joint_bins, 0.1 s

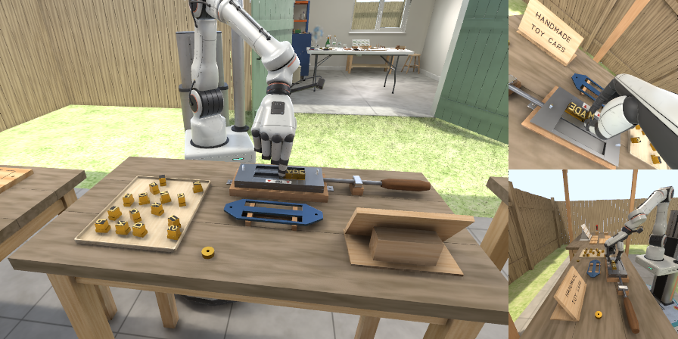R joints -26 3 114 -49 51 55, 578 175 925, -4 2 -100, 94 -34 -4, 5, tips 22 48 176, 22 85 178, 10 64 89, -14 60 80, -31 60 72. Torso joints 402. Base. Camera 1246 -40 1294, -86 17 -47, 20 98 -1

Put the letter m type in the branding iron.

126 126 132 120 124 139 0 128 128 128 128 128 128 128 128 128 128 128 128 128 128 128 128 128 128 128
